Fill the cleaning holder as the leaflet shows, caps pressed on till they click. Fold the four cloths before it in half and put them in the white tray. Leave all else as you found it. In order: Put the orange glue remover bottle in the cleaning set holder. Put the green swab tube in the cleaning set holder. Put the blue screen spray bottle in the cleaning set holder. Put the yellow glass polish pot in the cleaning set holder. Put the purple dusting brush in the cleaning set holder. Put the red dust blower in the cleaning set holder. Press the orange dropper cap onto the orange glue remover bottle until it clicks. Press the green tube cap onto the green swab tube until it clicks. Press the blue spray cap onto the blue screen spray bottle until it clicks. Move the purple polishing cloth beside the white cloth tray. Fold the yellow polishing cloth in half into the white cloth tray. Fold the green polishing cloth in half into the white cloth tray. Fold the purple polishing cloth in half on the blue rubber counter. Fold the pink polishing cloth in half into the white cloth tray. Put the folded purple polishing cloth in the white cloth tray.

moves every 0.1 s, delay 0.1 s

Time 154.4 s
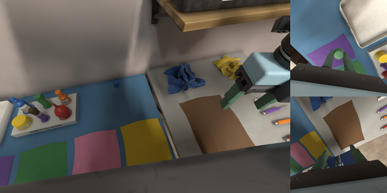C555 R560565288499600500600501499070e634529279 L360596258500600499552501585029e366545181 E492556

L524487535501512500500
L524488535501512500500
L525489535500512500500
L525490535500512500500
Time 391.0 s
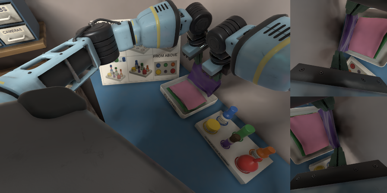C551 R579592345537591519581458541002e579534261 L566590370538591519419542460002e472549337 E536552

R501506500 L500506500
R500507500 L500507500
R499507499 L499507500
R498507498 L497507499
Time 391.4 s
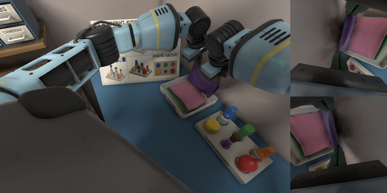C551 R579594345537591519581458541002e579536261 L566593370538591519419542460002e472550337 E536552

R495507497 L495507498
R493506496 L493506497
R492506496 L491506496
R492506495500500499500 L491506496
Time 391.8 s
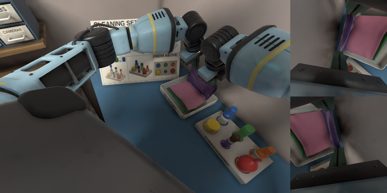C551 R576597344538591519581458541002e579537261 L564596369538591519419542460002e469552338 E536552

R491507495 L491507496501500499500
R491507495501500499500 L491507495
R491507495501500498500 L490507495501500498500
R491507495 L491507496501500498500
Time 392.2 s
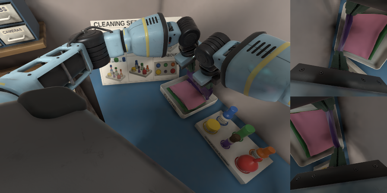C551 R572600342539590520580456540002e580538260 L560599367539590520419544460002e464554339 E536552

R490508495501500498500 L490509496501500498500
R490509495501500497500 L490509495501500498500
R490511495501500497500 L490510494501500497500
R489511494501500498500e496500502 L489511495501500497500
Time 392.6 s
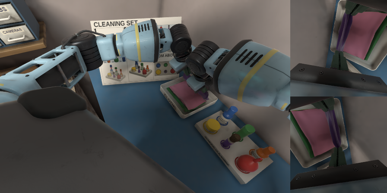C551 R568604340542588521579453540002e580539261 L556603365542588521421547461002e457557340 E536552

R490511494501500498500 L490511495501500498500
R490510495501500497500 L490511495501500498500e485503501
R490511495501500497500 L490511495502500497500
R490510495501500497500 L490510495
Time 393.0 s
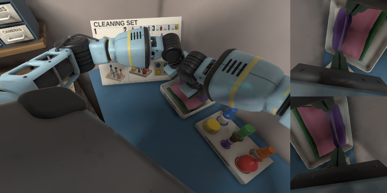C551 R563608337545586523577449539002e578540261 L551607363545586523423551461002e450559340 E536552

R491509495501501498500 L491509495501500498500
R491510495501501498500 L491510496501500498500
R492509496501500498500 L491509496501500498500
R492509496501500498500 L492508496501500498500
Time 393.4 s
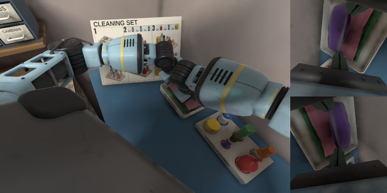C551 R559613335548584524576446537002e576542262 L547611361548584524424554462002e444561340 E536552

R492509495501500498500 L492508496501500498500
R493508496501500498500 L493508496501500498500
R494506497501500498500 L494507497501500498500
R495505497 L495505498
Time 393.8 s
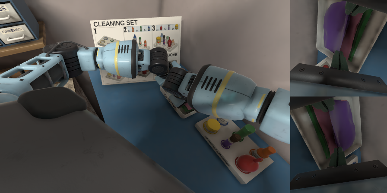C551 R556616334550583525574444537002e574544263 L544615359550583526426556463002e439563339 E536552

R497503498500500499500 L497503499
R499502499 L498502499500500499500
hold
hold
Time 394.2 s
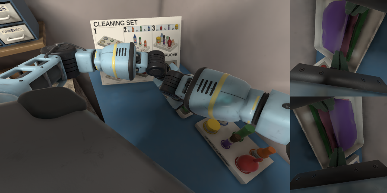C551 R555617333551582526573443537002e573545263 L542616358551582526427557463002e437564339 E536552

R500500500
hold
R500500500500500500510 L500500500500500500510
R500500500500500500507 L500500500500500500507
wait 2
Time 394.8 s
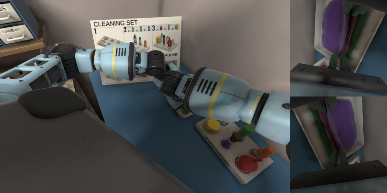C551 R555617333551582526573443537008e573545263 L542616358551582526427557463011e437564338 E536552

R500500500500500500510 L500500500500500500510
hold
hold
hold
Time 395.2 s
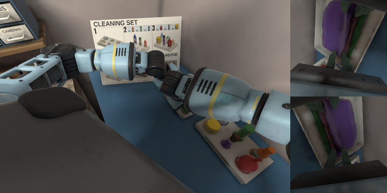C551 R555617333551582526573443537018e573545263 L542616358551582526427557463018e437564338 E536552

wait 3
R499499500
R499498499 L499498499
R498497499 L498497499
R497495499 L497495499
R496494498 L497494498
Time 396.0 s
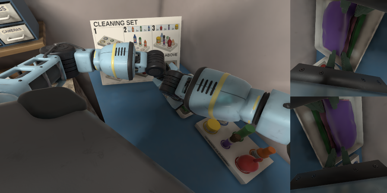C551 R555617333551582526573443537018e573545263 L542616358551582526427557463018e437564338 E536552

R496492497 L496492498
R496491497 L495491498
R494489498499500501500e499490500 L494489497500500501500
R492488497499500502500 L493488496499500502500
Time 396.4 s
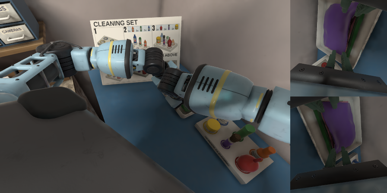C551 R553613332551582526573443537018e573543263 L540612357551582526427557463018e435563339 E536552

R492486496499500503500 L492486496498500503500
R492485495498500504508 L491485495498500504507
R491483493497500505500 L491484494497500505500
R490483491497500506523 L490483492497500506518
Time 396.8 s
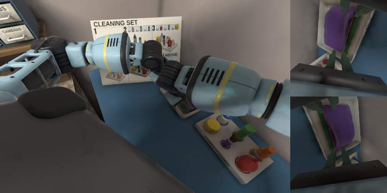C551 R549607330547585524576447538019e574539263 L537606355548584524425554462024e433559339 E536552

R489482490496500507500 L489482489496500508500
R489482488496500508515 L490481488496500509516
R490483488496500508500 L491483488496500508500
R493486490496500507505 L492487489496500507505
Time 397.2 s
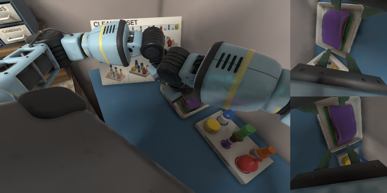C551 R544600326538590520581457540055e577535262 L532598351538590520419543460055e434554340 E536552

R494491493497500505500 L494491493497500505500
R496495496498500503500 L497494496498500503500e502492501
R498497498 L498498498
hold
